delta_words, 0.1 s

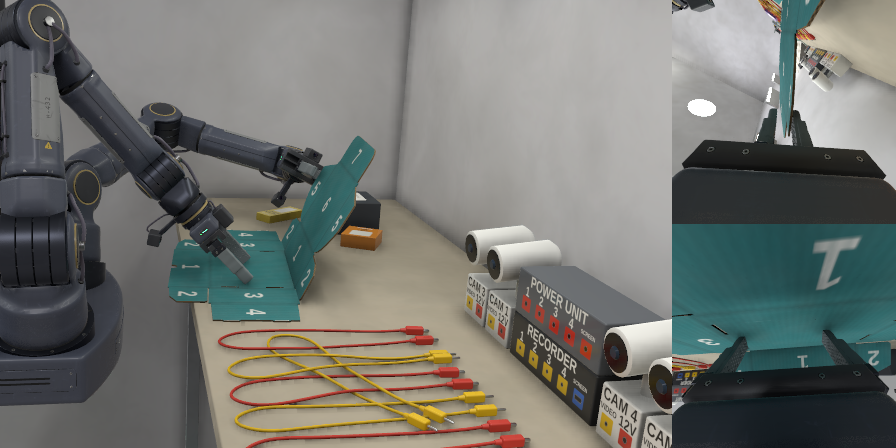R -140 448 1387, 68 73 10, -15 0 99, 109. L -16 309 1594, 31 -10 -95, 86 45 23, 20. Base. Camera 466, 2 25 97, 100 -7 0

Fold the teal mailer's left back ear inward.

R right 1 down 13 tipnear 1 tipleft 5 open 1 L left 5 down 3 away 28 tipaway 2 ccw 1 tipleft 2 B500500500
